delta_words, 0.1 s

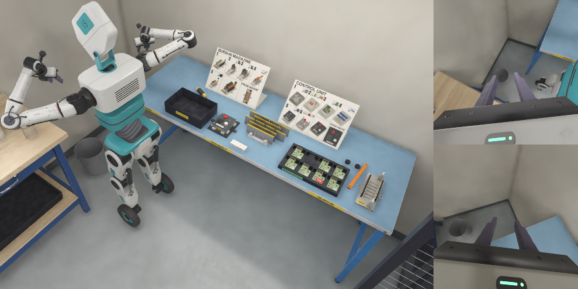R -477 1279 2044, -27 81 52, 88 -1 47, 50. L -886 1184 1538, 1 82 57, 100 0 -2, 48. Base. Camera 1505, 3 74 67, 100 -4 0

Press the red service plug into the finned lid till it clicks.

R left 17 up 3 near 8 ccw 6 L right 0
